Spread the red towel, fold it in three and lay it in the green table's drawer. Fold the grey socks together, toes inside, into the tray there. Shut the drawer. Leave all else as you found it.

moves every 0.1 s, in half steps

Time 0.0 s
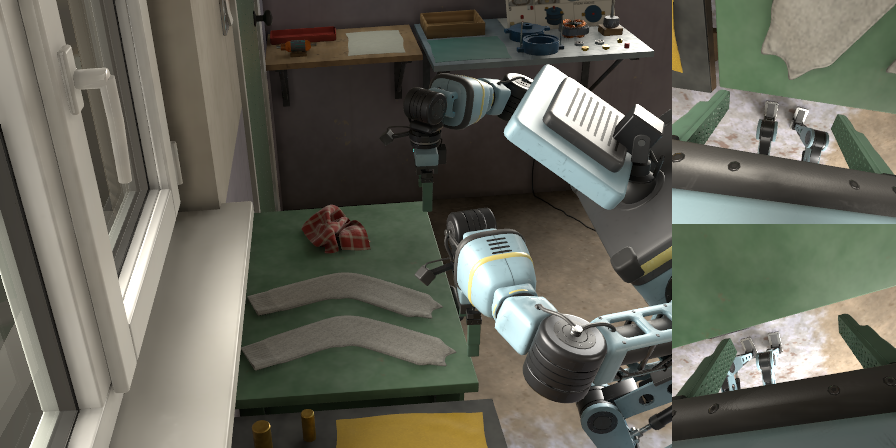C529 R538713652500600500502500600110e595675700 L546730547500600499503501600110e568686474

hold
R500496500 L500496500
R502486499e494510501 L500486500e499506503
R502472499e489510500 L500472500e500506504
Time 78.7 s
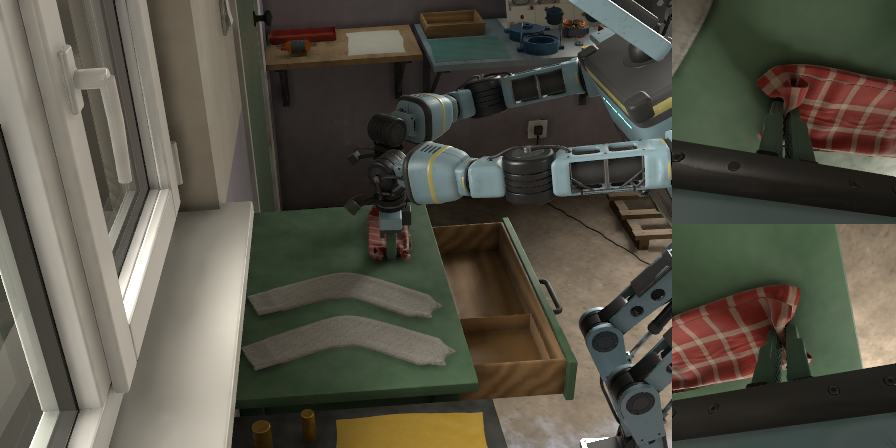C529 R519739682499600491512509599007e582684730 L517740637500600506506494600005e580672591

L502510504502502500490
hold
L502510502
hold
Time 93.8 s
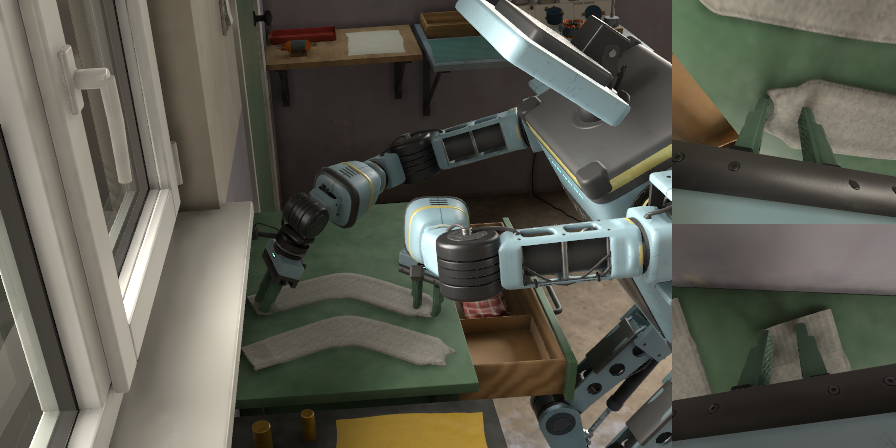C529 R447738590452586485470500595025e531687649 L531741583495600503419495559033e539666506

R500508500498506498490 L496506502500506498490
R500508502498506498492 L491504505500508500490
R500508500496506498492 L491504505498508500490
R502508500496506498500 L491506505498506500491
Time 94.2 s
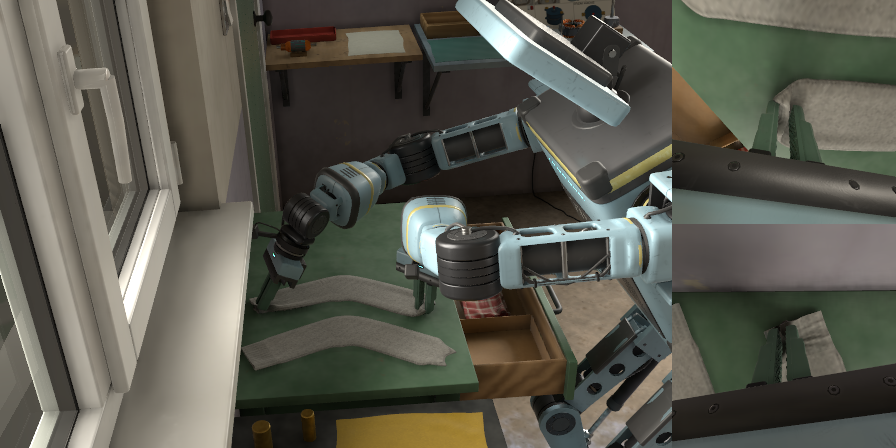C529 R447738590452586485474503596007e531687649 L530741584496600503422495563013e539666507

R502508500496506498495 L494506503500506500493
R500508500498506498500 L494506503500508498500
R500508500498506498500 L494506503498508498500
R500508500498504498500 L494506503
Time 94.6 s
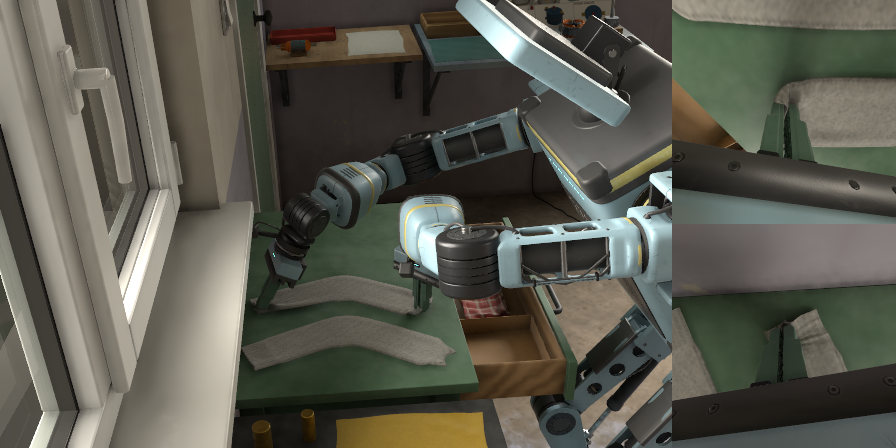C529 R447738590452586485478505598002e531688649 L529740585496600503426496567004e539666508

hold
L498506500500500500500
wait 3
L500504500
R500502498 L498496498
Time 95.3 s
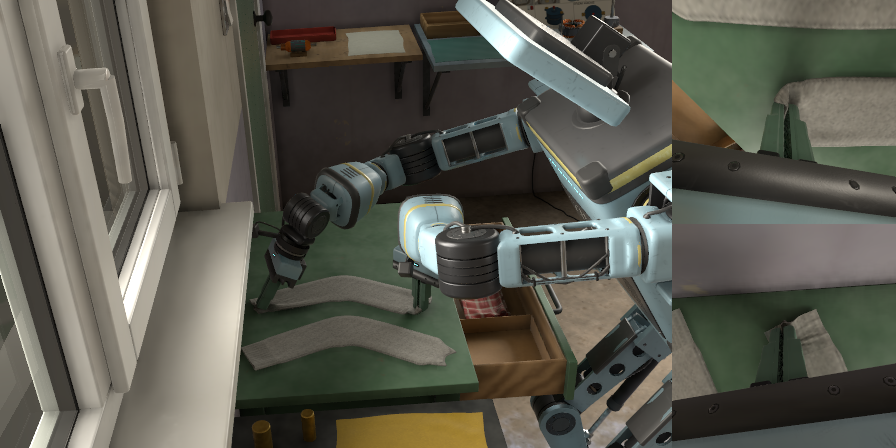C529 R447738590452586485479505598002e531688649 L528740585496600503426495567003e539666508

R500494498 L498486498
R501474492e496482500 L496464496
R500452484500498502500e494474499 L497444492500498500500
R501432472499494508500e492472501 L500426484500492500500
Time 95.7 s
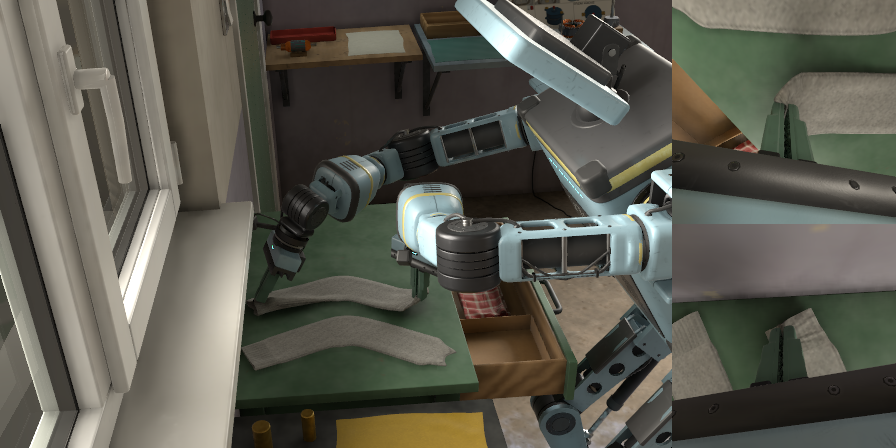C529 R447731588451586484477505597002e530685649 L528732583496600503425495566003e539662507

R503426458500490514500e492476497 L505420474500486500500
R502428442500488520500e493478491 L506424460502482500500
R502442426500486520500 L508440447502480498500
R501476418500490514500 L505476432500486498500
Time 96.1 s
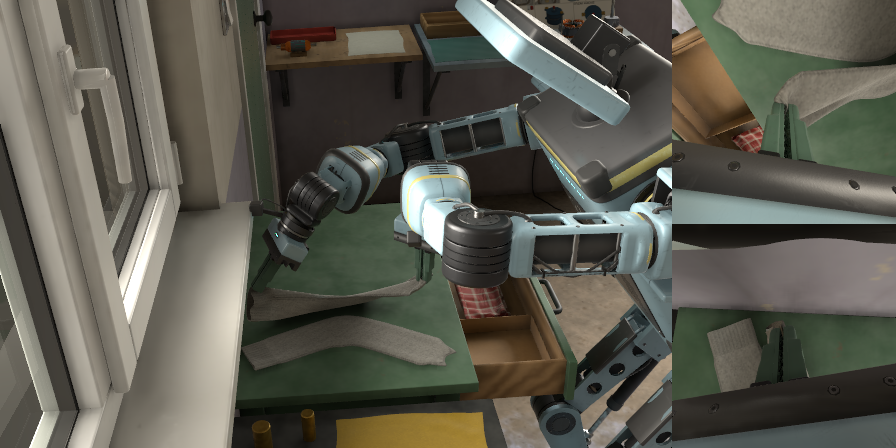C529 R448718575442579479468501595002e528680647 L529717574496600503417495555003e540653497

R497506415501494510500 L500510422498492500500
R497536421 L496538423e516510429
R496552429 L495554431
R496558441500500496500 L496560441500500500500
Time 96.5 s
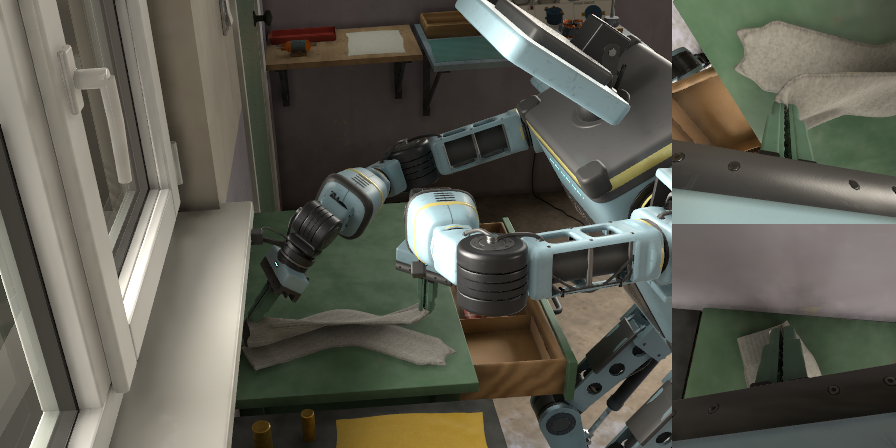C529 R447726558440577479467500594002e528682632 L528726558496600503416495554003e543655483

R497558449503498490500 L496562447
R498548462506496485500 L496558459502500502500
R499538470508496481500 L498550468502500504500
R500526480506496483500 L498536480502500504500
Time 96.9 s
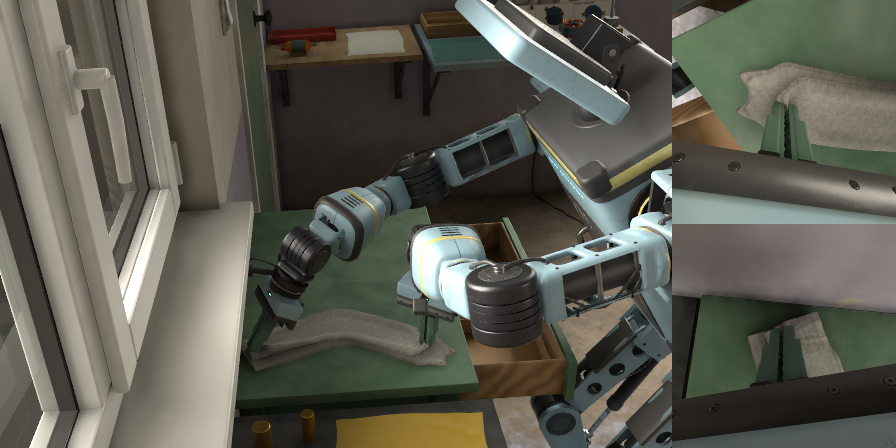C529 R446735550451585481464501593002e530682614 L528737550494600504416493554003e546662474

R501518488503498490500 L499524488
R500510496502500496500 L501512494
hold
R500500500
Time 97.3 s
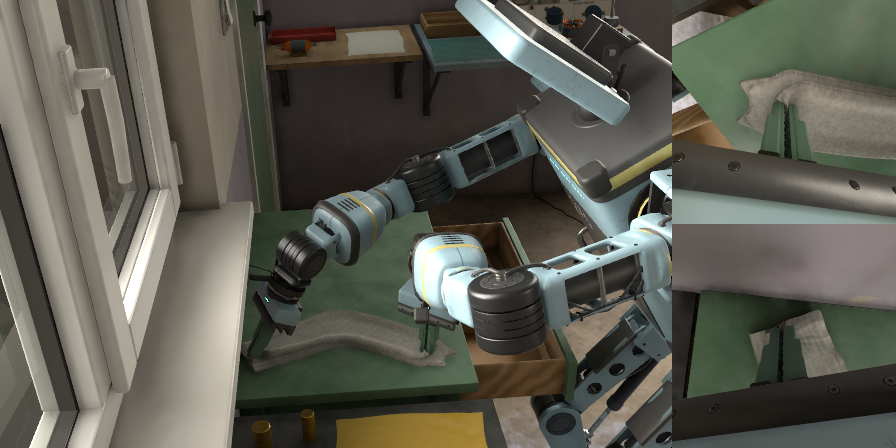C529 R446737549453586482464500593002e532681606 L528739549493600504416492554003e546664473

hold
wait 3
R500500502
hold
hold
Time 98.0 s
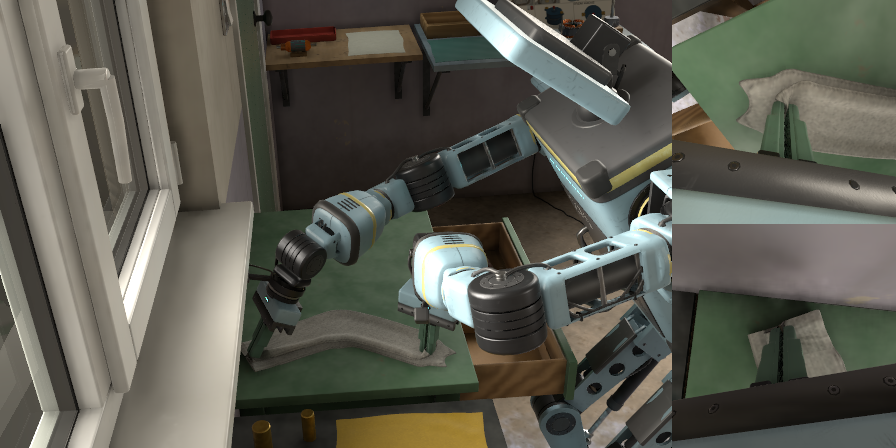C529 R446737549453586482464500593002e532681607 L528739549493600504416492554003e546664473

hold
R502502500 L500500500500500500515
R502504498500498500513 L502500498500500500539
R500504498 L506498497
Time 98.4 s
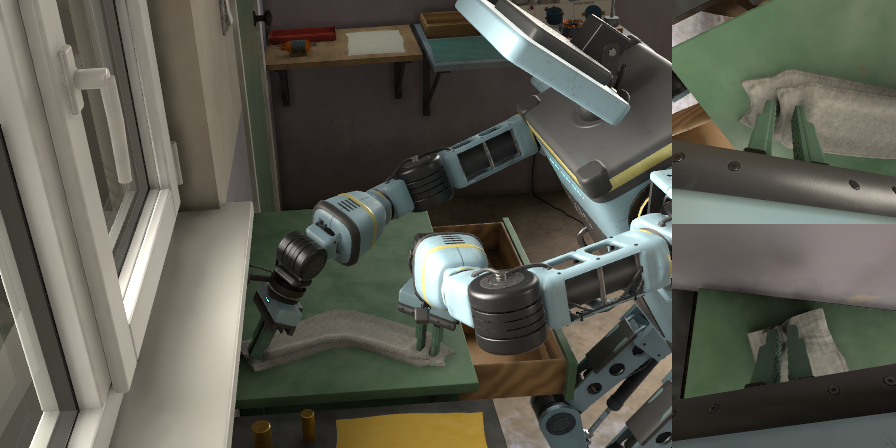C529 R447738549453586481463500593014e532681607 L528739548494600504416492554026e547664473

R500504496 L509496495e503492492
R503504492 L513496491e503488492
R505504489500500500513 L517498490
R505502489 L517500490
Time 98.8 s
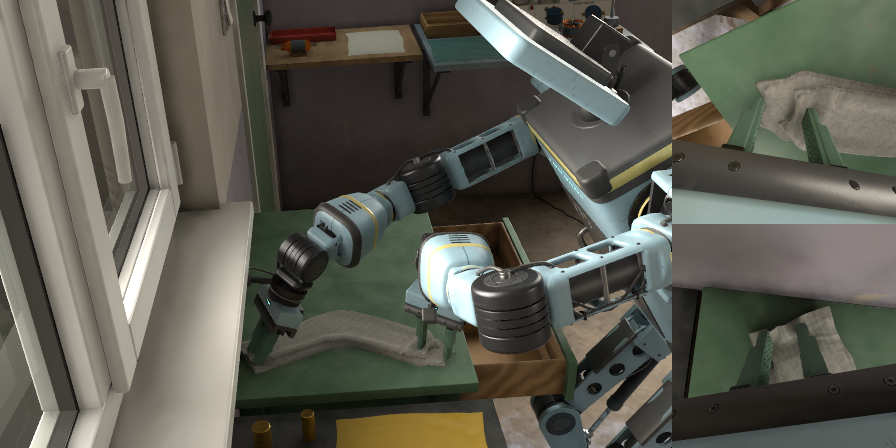C529 R447738547453586481463500593028e532681606 L531738547493600504416492554042e547662471

R505502490 L513500491
R505498494 L509500495
R506492497 L506502497
R512474499 L502508498
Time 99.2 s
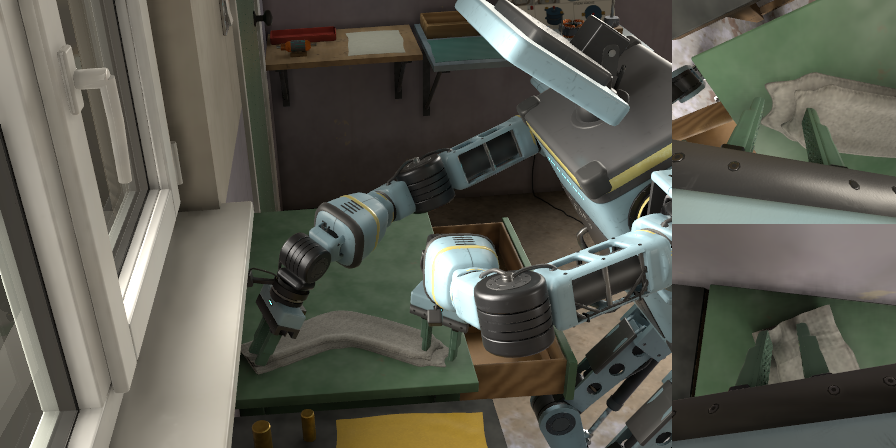C529 R449737546453586481463500593028e532681606 L533739546493600504416492554042e548663469

R516460500 L500512500
R514460500e487484529 L500512502
R512470501 L500508500
R506484501 L500506500
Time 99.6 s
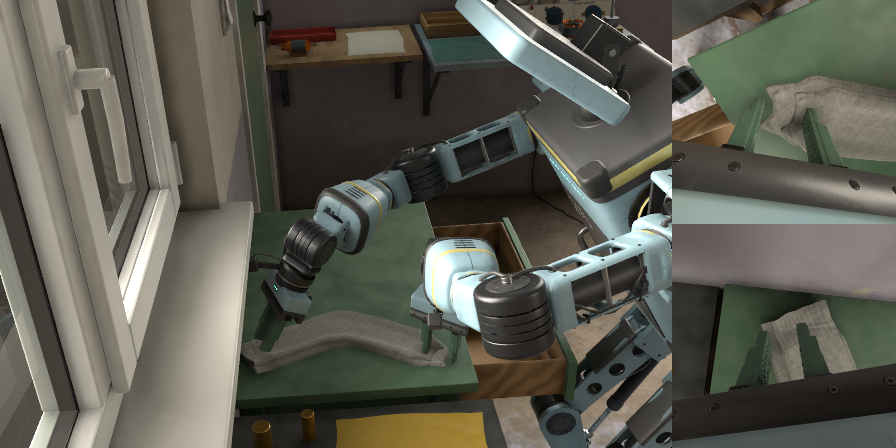C529 R452729547453586481463500593028e530679613 L533740546493600504416492554042e548664470

hold
hold
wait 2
R498500500
R498500498
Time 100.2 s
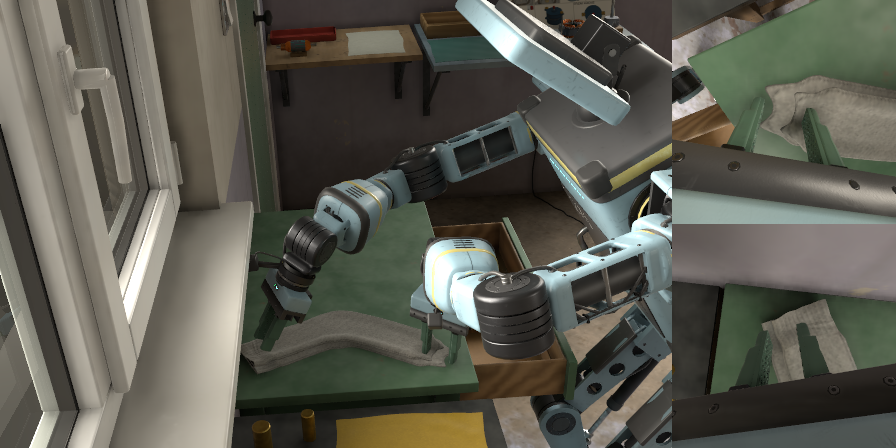C529 R452729546453586481463500593028e530679613 L533740546493600504416492554042e548664470

hold
hold
hold
hold
R507498513500500498503 L500506500500500498492
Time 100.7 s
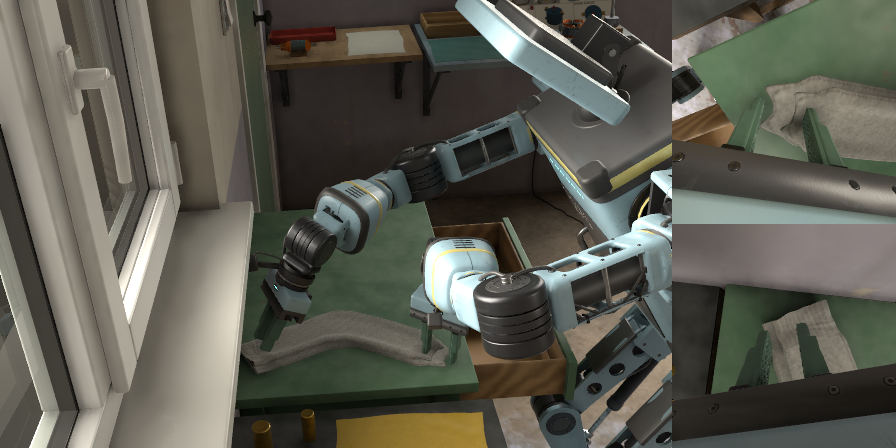C529 R452729546453586481463500593029e530679612 L533740546494600504416492554040e548664470

R515496526500500496500 L500506500500500500483
R529494549503500494500 L498506502502500502500
R543492565503498492500 L498506502502500502491
R550488578503498490500 L496504504502500502500
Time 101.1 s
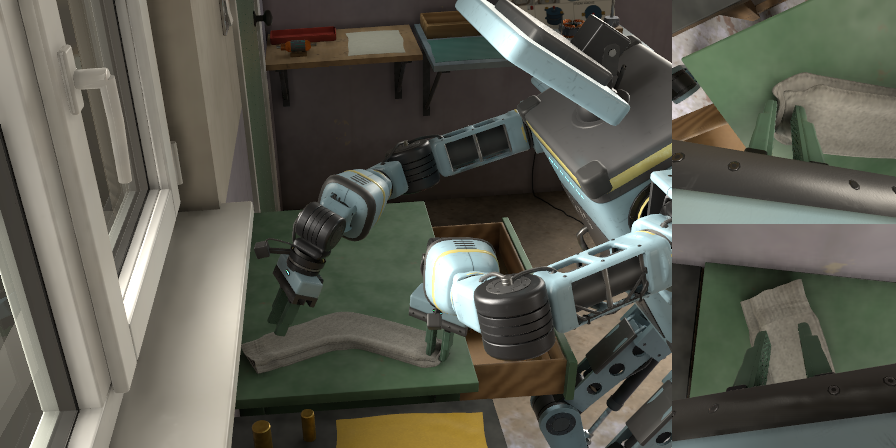C529 R458727556456588482463500593031e528681627 L532740546492600505416490553017e548664469

R553488584503498488500 L496506504502500502492
R557488587505498487500e506498597 L494506503504500504500
R557488587505498489500e510494594 L494506503504500504490
R555486586505498489500e515494588 L491506505504500504500
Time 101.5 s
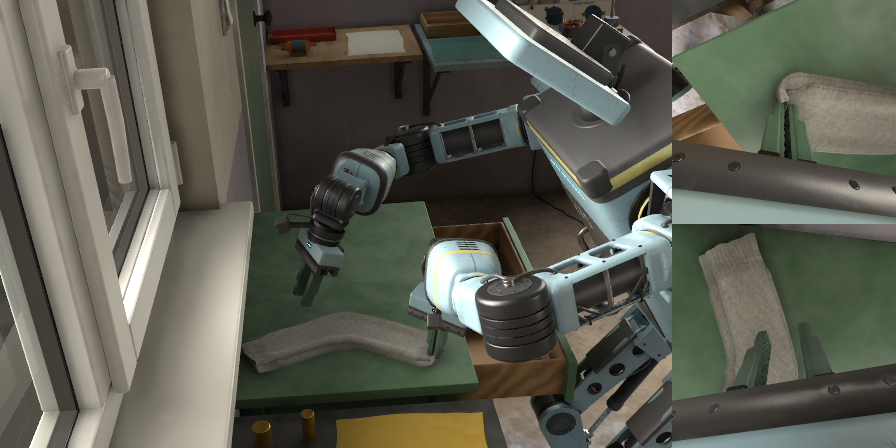C529 R471724576464592485461500592031e529682648 L531740547488599508416486553003e548664469

R555488586505498487500e521496587 L491508505502500504500
R555488586504496486500e525494585 L491508505502500504500
R555486586503496488500e529492584 L494508503502500504500
R557486589505498489500e534490580 L496508502502500502500
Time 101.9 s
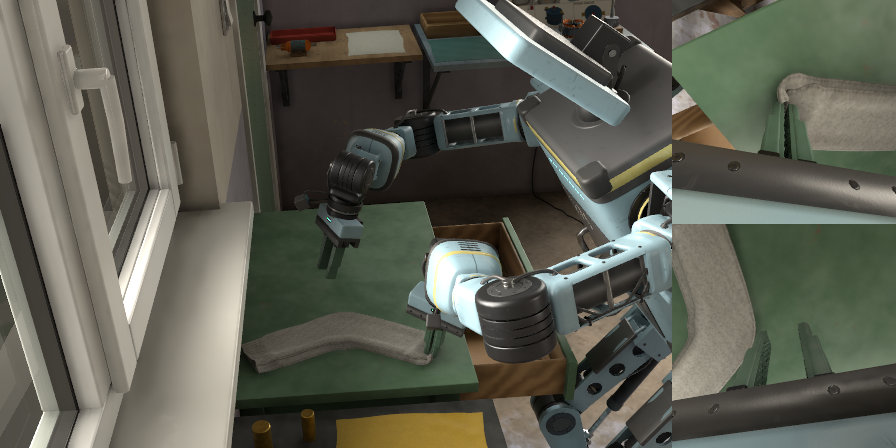C529 R483721595472595487459500591031e534681666 L529740548485598509417482553003e548665469

R557488589505498489500e538488577
R555488586505498489500
R555488586505498489500
R553486582503498488500 L498508500
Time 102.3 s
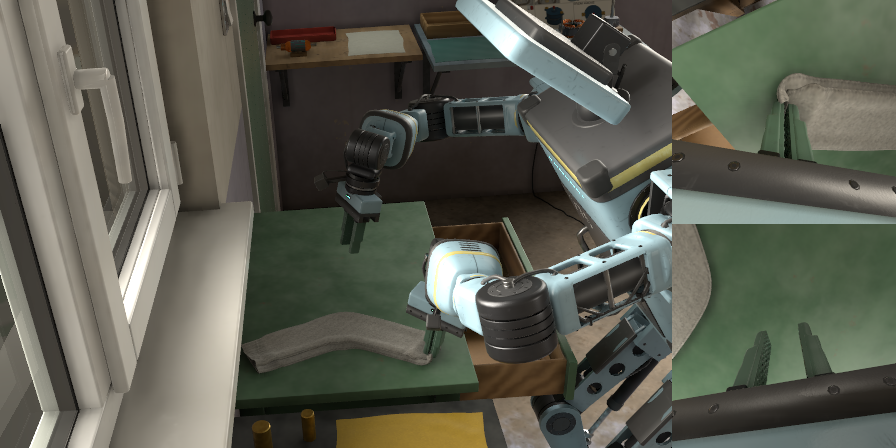C529 R496718614479597491458500591031e543678682 L529740548485598510417482553003e549664469

R546488575503498488500
R534492556503498490500
R522496535
R510498515
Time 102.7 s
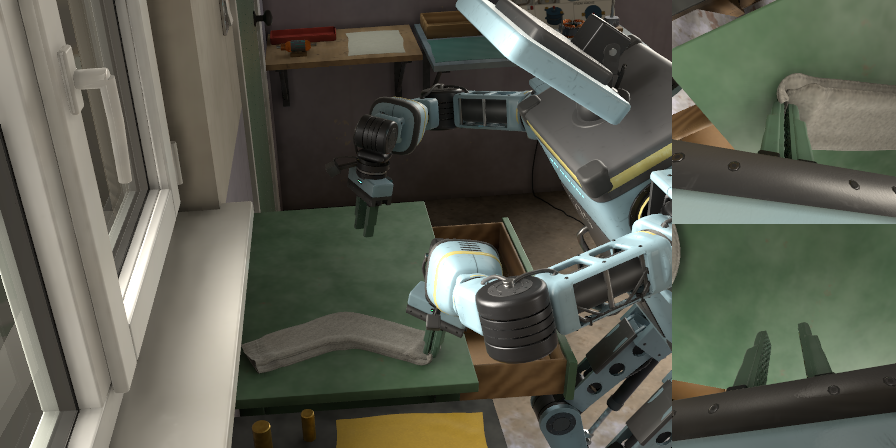C529 R503716624484598492457500590031e551676692 L529740548485598510417482553003e549665469

hold
R498500500
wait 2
L500502500
L502494500
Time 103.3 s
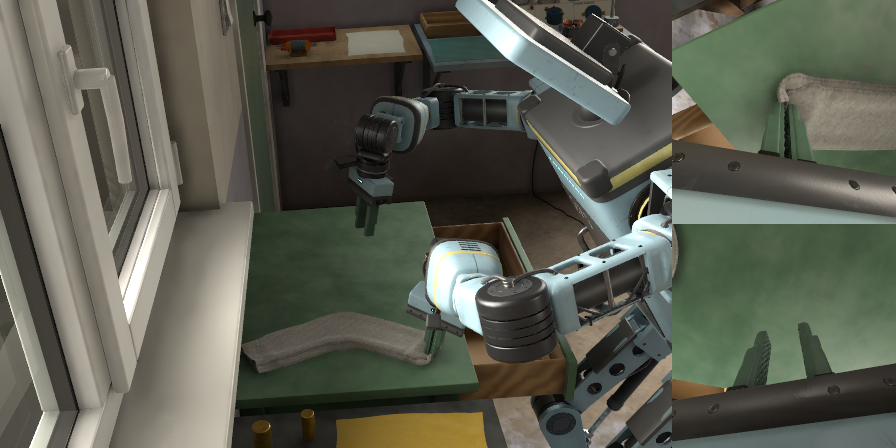C529 R502716624484598492457500590031e551675692 L529740548485598510417482553003e549664469

L506482499
L508472499
L508474499
L506482499
